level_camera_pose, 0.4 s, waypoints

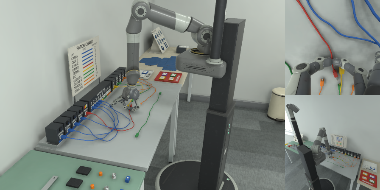R -77 808 1619, -8 99 14, -94 -12 32, 0, tips 0 -12 159, 30 124 157, 0 8 162, -30 125 157. Base. Camera 820, 0 40 92, 100 -1 0
R481702655492599514406488532000t500500500i500500500m500500500r500500500 B500500500

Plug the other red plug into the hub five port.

R485702648489598514405485527000t500505496i500491507m500489493r500490507
